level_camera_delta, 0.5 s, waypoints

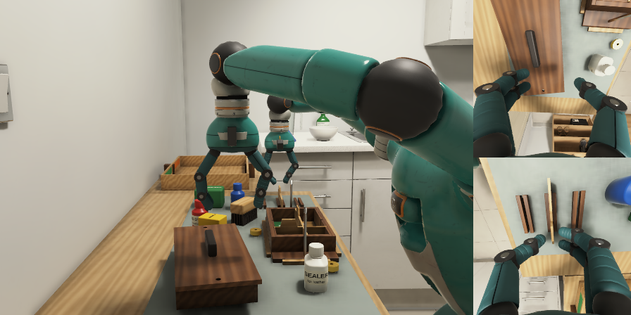R 127 281 1249, 1 100 0, -100 1 3, 20, tips 0 -19 145, 12 18 147, -12 18 147. L -9 196 709, -1 100 0, 100 1 -1, 70, tips 0 44 146, 12 -43 147, -12 -43 146. Base. Camera 1197, 0 17 99, 100 2 0

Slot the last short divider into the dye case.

R500531500500500500499t500500500i500499500m500500500 L500500500500500500501t500500500i500500500m500500500 B499500500
